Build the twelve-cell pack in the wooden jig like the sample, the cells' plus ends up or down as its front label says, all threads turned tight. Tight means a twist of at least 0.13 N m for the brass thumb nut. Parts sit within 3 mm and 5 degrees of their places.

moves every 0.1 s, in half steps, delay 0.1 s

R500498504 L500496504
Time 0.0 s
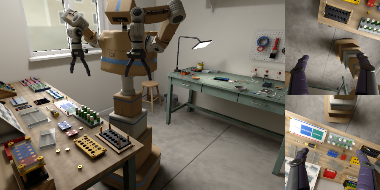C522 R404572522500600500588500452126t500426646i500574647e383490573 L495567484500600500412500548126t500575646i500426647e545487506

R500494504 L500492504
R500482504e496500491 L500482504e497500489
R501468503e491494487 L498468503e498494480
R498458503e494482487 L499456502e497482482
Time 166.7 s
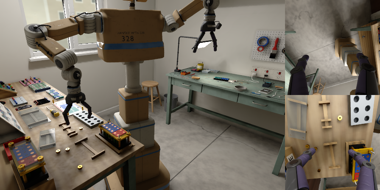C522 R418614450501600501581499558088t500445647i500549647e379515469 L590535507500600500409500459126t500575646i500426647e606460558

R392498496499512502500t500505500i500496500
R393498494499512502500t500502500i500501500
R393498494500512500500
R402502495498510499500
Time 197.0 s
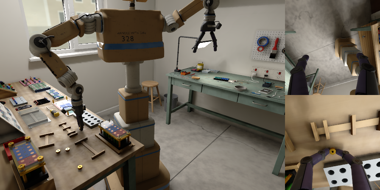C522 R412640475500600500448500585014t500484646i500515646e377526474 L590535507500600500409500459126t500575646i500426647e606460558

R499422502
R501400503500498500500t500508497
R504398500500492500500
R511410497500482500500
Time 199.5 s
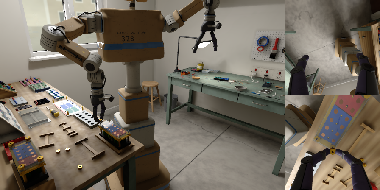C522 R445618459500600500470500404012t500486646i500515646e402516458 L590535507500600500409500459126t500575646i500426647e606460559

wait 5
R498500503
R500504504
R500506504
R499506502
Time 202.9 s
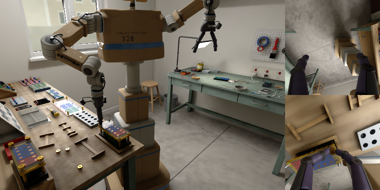C522 R445622459500600500475500597012t500485646i500514646e398527463 L590535507500600500409500459126t500575646i500426647e606460558

R498496503500612500500
R499498502500610500500e501506503
R497498501500610500500
R498498503500610500500
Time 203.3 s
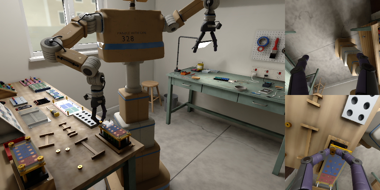C522 R445622459500600500555500584012t500486645i500514646e397529464 L590535507500600500409500459126t500575646i500426647e606460558

R498498503500610500500
R499498502500610500500e501500498
R498498503500612500500
R498496503500610500500e501500498
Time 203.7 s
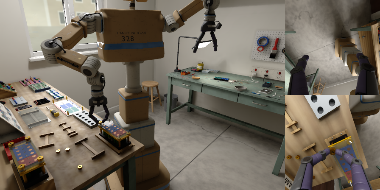C522 R445622459500600500599500517012t500486645i500514646e397531465 L590535507500600500409500459126t500575646i500426647e606460558

R498496503500612500500e502496497
R499498502500612500500
R498498503500606500500e502502501
R498498503500580500500
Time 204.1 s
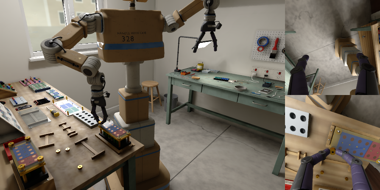C522 R445622459500600500579500439012t500486645i500515646e397531465 L591535507500600500409500459126t500575646i500426647e606460559

R499498502500550500500
R499496502500524500500
R499496502500508500500
hold
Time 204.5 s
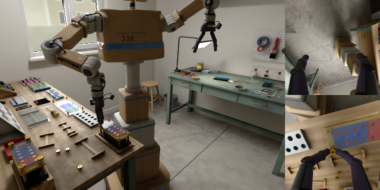C522 R445622459500600500547500412012t500486645i500515646e397532465 L590535507500600500409500459126t500575646i500426647e606460558

hold
R499498502500502500500t500504499i500494498
Rt500499500i500499500
R498498503498502499500t500498500i500502500
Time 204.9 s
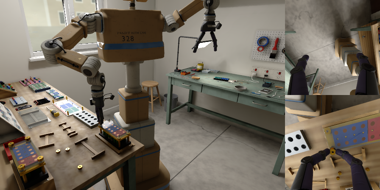C522 R445622459500600500546500411012t500486646i500515646e397532465 L590535507500600500409500459126t500575646i500426647e606460558

R498496503t500496500i500504500
R499494502500492500500t500493500i500507500
R498492499500476500500t500493500i500507500e505484489
R498494499500442500500i500505500e507476485
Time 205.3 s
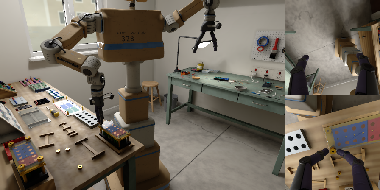C522 R445621459500600500550500413023t500480646i500520646e396531465 L590535507500600500409500459126t500575646i500426647e606460558

R499496502500410500500i500502500
R499496502500394500500
R499498502500394500500
R499498502500390500500
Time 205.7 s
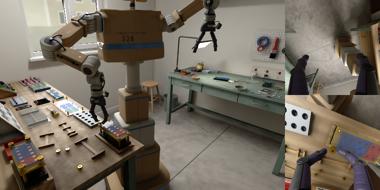C522 R444621459500600500593500462029t500477646i500523647e397528463 L590535507500600500409500459126t500575646i500426647e606460558

R499496502500392500500e508486491
R501496503500390500500
R501498503500392500500
R499498502500392500500
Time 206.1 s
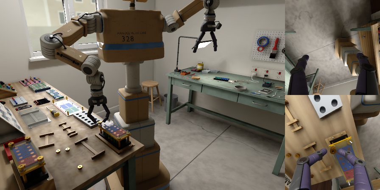C522 R444621459500600500591500541030t500477646i500523647e398525462 L590535507500600500409500459126t500575646i500426647e606460558

R499498502500392500500
R499496502500392500500
R501496503500394500500
R501498503498392499500
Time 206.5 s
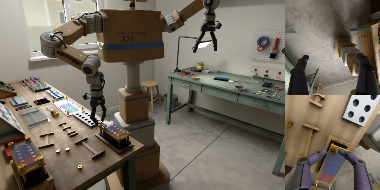C522 R444621459500600500534500594030t500477646i500523647e398523461 L590535507500600500409500459126t500575646i500426647e606460558

R499498502498390499500
R499498502500390500500
R501496503500390500500
R499496502498392499500e513482491
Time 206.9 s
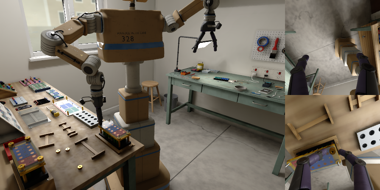C522 R445621459500600500464500593030t500477646i500523647e400521460 L590535507500600500409500459126t500575646i500426647e606460558

R499498502498390499500
R499498502499392502500
R499496502499392502500
R499496502500392500500
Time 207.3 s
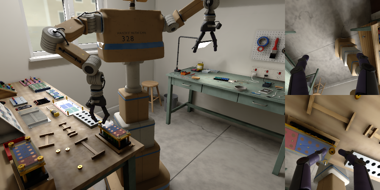C522 R445621459500600500404500529030t500477646i500523647e402518458 L590535507500600500409500459126t500575646i500426647e606460558

R499498502500390500500
R499498502500392500500
R501498503500394500500
R498500503500392500500e514484492
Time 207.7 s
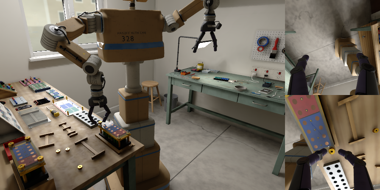C522 R445621459500600500409500459030t500477646i500523647e403516457 L590535507500600500409500459126t500575646i500426647e606460558

R499500502500398500500
R499500502500422500500
R499500502500450500500
R499498502500476500500
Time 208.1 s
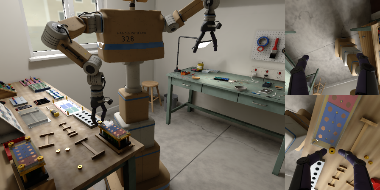C522 R444622459500600500462500408030t500477646i500523647e406513456 L590535507500600500409500459126t500575646i500426647e606460559

hold
hold
R501500503500500500500t500504500i500495500
R501502503500498500500
R501500503500496500500i500495500
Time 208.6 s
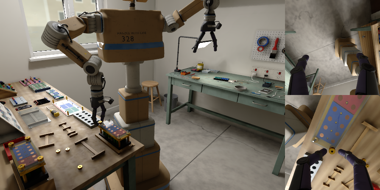C522 R445622459500600500468500405028t500478646i500523647e406513456 L590535507500600500409500459126t500575646i500426647e606460559

Rt500504500i500495500
R499498502500496500500i500495500
Rt500504500
Rt500502500i500496499
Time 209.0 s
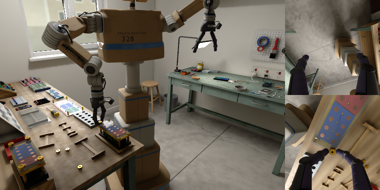C522 R445622459500600500471500404017t500483646i500516647e407513456 L590535507500600500409500459126t500575646i500426647e606460559

R499496502498510499500t500505499i500492497
R499496502498548499500t500508497i500488495
R499498502500588500500
R499498502500606500500t500508497i500488496
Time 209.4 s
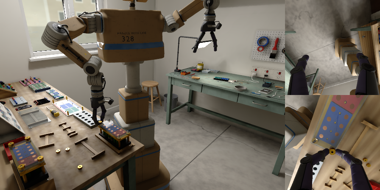C522 R445622459500600500457500410012t500484646i500514646e406514456 L590535507500600500409500459126t500575646i500426647e606460559

R499496502500608500500
R499498502500612500500e492512505
R499498502500612500500
R499498502500610500500
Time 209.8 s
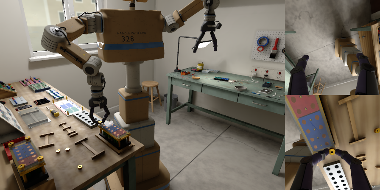C522 R445622459500600500405500468012t500485646i500513646e403517457 L590535507500600500409500459126t500575646i500426647e606460559

R499498502500610500500t500507497i500490496
R499498502498612499500i500491496
R499498502498610499500e498508503
R499498502500610500500
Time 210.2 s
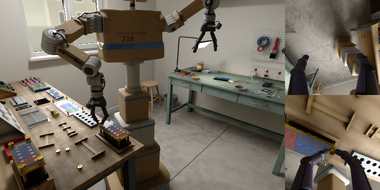C522 R445622459500600500412500548012t500485645i500513646e401520459 L590535507500600500409500459126t500575646i500426647e606460558

R499498502500612500500t500508497i500489496
R499498502500612500500
R499496502500610500500
R499498502500612500500
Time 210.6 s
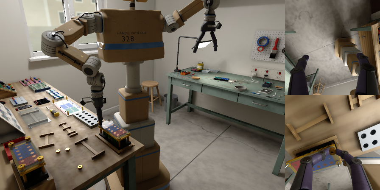C522 R445622459500600500475500597012t500485645i500513646e400523460 L591535507500600500409500459126t500575646i500426647e606460558

R499498502500612500500
R498498503500610500500
R498498503500612500500e498508503
R498498503500612500500
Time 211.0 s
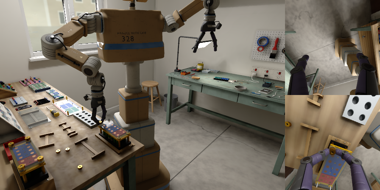C522 R445622459500600499554500584012t500485645i500514646e398526462 L590535507500600500409500459126t500575646i500426647e606460558

R498498503501610498500
R498498503501612498500
R498498503500612500500
R498496503500608500500
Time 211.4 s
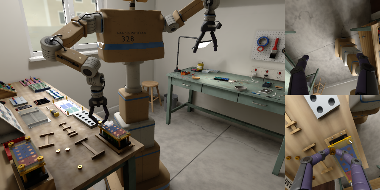C522 R445622459500600500599500516012t500485645i500514646e397528463 L590535507500600500409500459126t500575646i500426647e606460559

R498498503500608500500e503506502
R501498503500610500500
R501498503500604500500
R501498503501578498500
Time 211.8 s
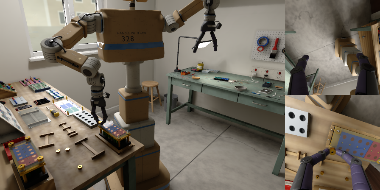C522 R445622459500600499579500438012t500485645i500514646e397530464 L590535507500600500409500459126t500575646i500426647e606460559

R501498503501552498500
R499496502500526500500
hold
hold
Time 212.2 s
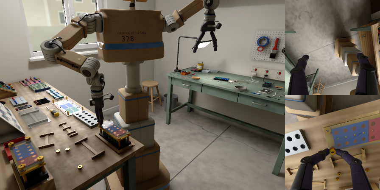C522 R445622459500600500547500412012t500485645i500514646e396532465 L590535507500600500409500459126t500575646i500426647e606460558

R501498503500500500500t500505499i500491497
R501498503500502500500t500502499i500497499
Rt500499500i500501500
R499496502t500497500i500503500
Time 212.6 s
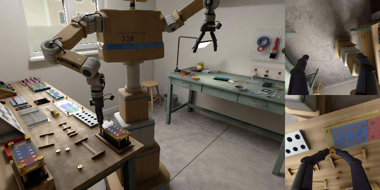C522 R445622459500600500546500411013t500485646i500514647e397532465 L590535507500600500409500459126t500575646i500426647e606460558

R499492502500492500500t500495500i500505500
R496488502500476500500t500492500i500509500
R496490502500442500500t500495500i500507500
R499494502500410500500t500497500i500504500
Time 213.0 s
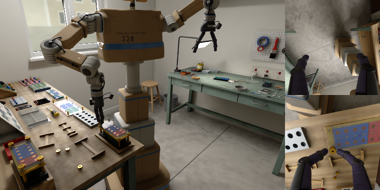C522 R444621459500600500558500418026t500478646i500521647e396531465 L590535507500600500409500459126t500575646i500426647e606460558

R499498502500396500500
R500498500500392500500e506486490
R499496502498392499500
R501496503500392500500
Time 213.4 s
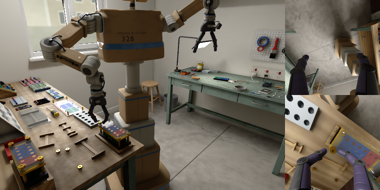C522 R444621459500600500598500481029t500477646i500523647e397529464 L590535507500600500409500459126t500575646i500426647e606460558

R499498502500392500500
R499498502500390500500
R499498502500392500500e508484491
R501498503500390500500
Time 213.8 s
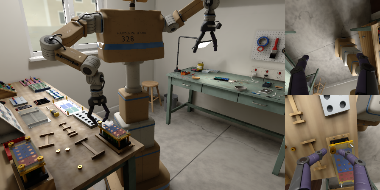C522 R444621459500600500581500558029t500477646i500523647e397527463 L590535507500600500409500459126t500575646i500426647e606460558

R499496502498390499500
R499496502498390499500
R498498503499392502500
R501498503500392500500
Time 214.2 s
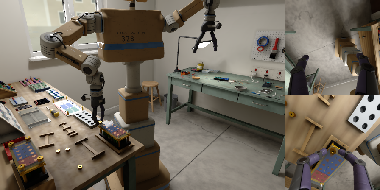C522 R444621459500600500513500599029t500477646i500523647e398524461 L590535507500600500409500459126t500575646i500426647e606460558

R501498503500394500500
R499496502500392500500e511484490
R499496502500392500500
R499496502498390499500
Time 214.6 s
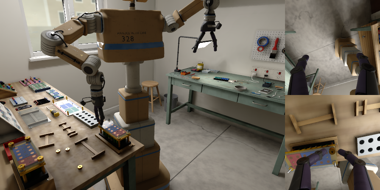C522 R444621459500600500438500578029t500477646i500523647e399521460 L590535507500600500409500459126t500575646i500426647e606460558

R499498502498392499500
R499498502500392500500
R499498502500390500500e514486492
R501498503500392500500
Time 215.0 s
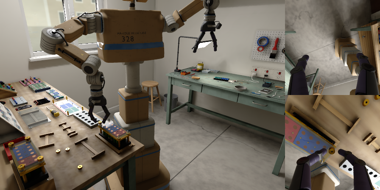C522 R444621459500600500400500509029t500477646i500523647e401519459 L590535507500600500409500459126t500575646i500426647e606460559

R501498503500392500500
R499498502500394500500
R499498502500392500500
R499500502500396500500e514484492
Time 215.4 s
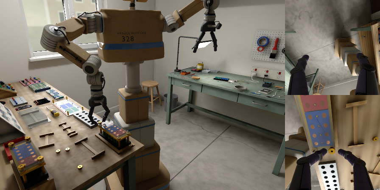C522 R444621459500600500425500434029t500477646i500523647e403516457 L590535507500600500409500459126t500575646i500426647e606460558

R499500502498422499500
R499500502500450500500
R499498502500476500500
hold
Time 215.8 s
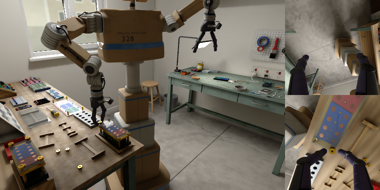C522 R444622459500600500467500406029t500477646i500523647e405514456 L590535507500600500409500459126t500575646i500426647e606460559

hold
R501500503500498500500t500504500i500495500
R501502503
R501500503500498500500t500504500i500495500
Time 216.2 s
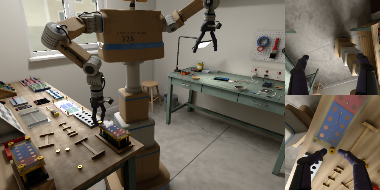C522 R444622459500600500469500405026t500479646i500521647e405514456 L590535507500600500409500459126t500575646i500426647e606460559

R501498503500496500500t500504500i500495500
Rt500504500i500496500
R499498502500498500500t500501500i500498499
Rt500504499i500493498
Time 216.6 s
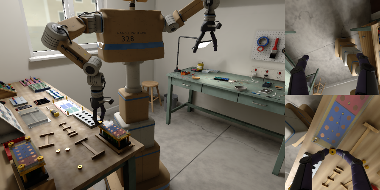C522 R445622459500600500471500404016t500483646i500516647e405514456 L590535507500600500409500459126t500575646i500426647e606460559

R499496502500508500500t500507498i500488496
R499496502500548500500t500508497i500487495
R499498502500588500500t500508497
R499498502498606499500i500488495
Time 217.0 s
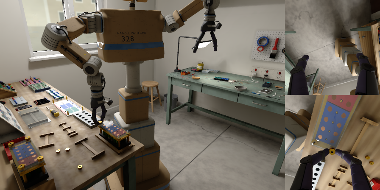C522 R445622459500600500457500410012t500485646i500513646e405515457 L590535507500600500409500459126t500575646i500426647e606460559

R499496502498612499500t500508497
R501496503500610500500
R499498502500608500500e498510503
R499498502500610500500
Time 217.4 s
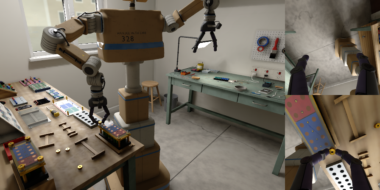C522 R445622459500600500402500478012t500485645i500513646e402518458 L590535507500600500409500459126t500575646i500426647e606460559

R499496502500612500500
R499496502500610500500
R499498502500610500500
R499498502500610500500
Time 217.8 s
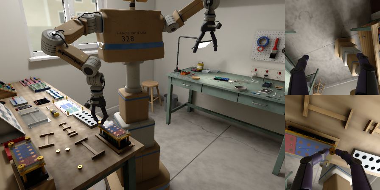C522 R445622459500600500412500548012t500485646i500513646e400521459 L590535507500600500409500459126t500575646i500426647e606460558

R499496502500612500500
R499496502500610500500e501508503
R499498502500608500500
R499498502500608500500
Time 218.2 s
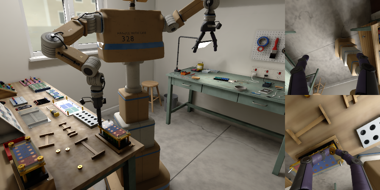C522 R445622459500600500486500599012t500485645i500513646e399524461 L590535507500600500409500459126t500575646i500426647e606460558

R498496503500610500500
R498498503500612500500
R498498503500612500500
R498496503500608500500e501506503
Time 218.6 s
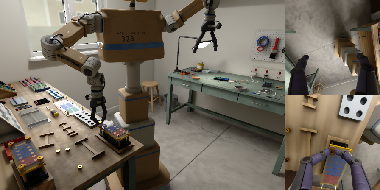C522 R445622459500600499564500577012t500485645i500513646e398527462 L591535507500600500409500459126t500575646i500426647e606460559

R498496503501608498500
R498498503501612498500
R498498503502610501500
R498496503502610501500
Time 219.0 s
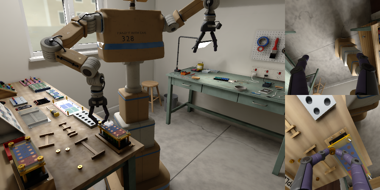C522 R445622459500600500600500506012t500485645i500514646e397529464 L590535507500600500409500459126t500575646i500426647e606460559

R500498504500608500500
R500498504500610500500e501508503
R500496504500606500500
R500496504500578500500
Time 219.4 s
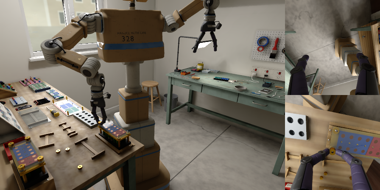C522 R444622459500600500572500431012t500485645i500514646e397531465 L590535507500600500409500459126t500575646i500426647e606460559

R500498504500550500500
R500498504500526500500
hold
hold
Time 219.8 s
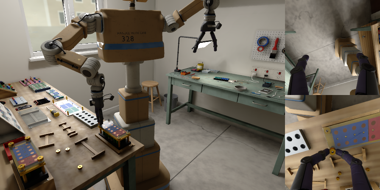C522 R444622459500600500546500411012t500486645i500514646e396533466 L590535507500600500409500459126t500575646i500426647e606460559

Rt500505498i500490497
R500496504501500498500t500502499i500497499
R500496504501502498500t500499500i500501500
R501496503500500500500t500497500i500503500
R499492502500490500500t500494500i500504499e505488492
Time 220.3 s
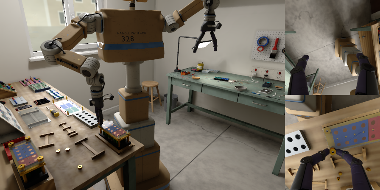C522 R444622459500600500545500411014t500485645i500516647e396532466 L590535507500600500409500459126t500575646i500426647e606460559

R497488501500476500500t500492500i500507499e503478488
R499490502500442500500i500506500e505480489
R499494502498410499500t500497501e505486492
R502496501498394499500
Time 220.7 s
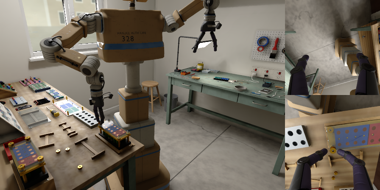C522 R444621459500600500564500423027t500478645i500521646e396529464 L590535507500600500409500459126t500575646i500426647e606460558

R499498502500390500500
R499498502500392500500
R499498502500392500500
R499496502500390500500
